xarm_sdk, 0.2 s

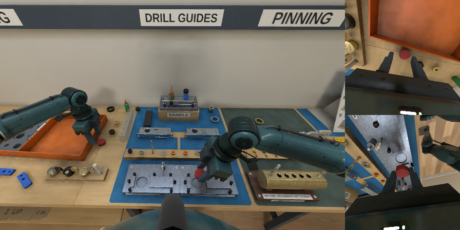R 339 -94 98, 1 32 -95, -100 8 1, 34. L 523 340 57, -1 0 -100, 100 -1 -1, 47. Base. Head 0 41. Camera 114 0 547, 75 0 -66, 0 -100 0
right.set_servo_cartesian([339.3, -94.3, 98.1, 179.2, 18.9, -94.9])
right.set_gripper_position(265)
left.set_servo_cartesian([522.8, 340.2, 57.1, -179.5, -0.1, 89.2])
left.set_gripper_position(367)
base.move(0.0, 0.0, 0.0)
head.move(0.1, 41.4)

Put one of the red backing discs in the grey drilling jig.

right.set_servo_cartesian([338.2, -90.5, 78.0, 180.7, 20.0, -90.9])
right.set_gripper_position(191)
left.set_servo_cartesian([522.7, 339.5, 58.0, -179.7, -0.1, 89.2])
base.move(0.1, 0.0, 0.0)
head.move(-0.1, 41.2)
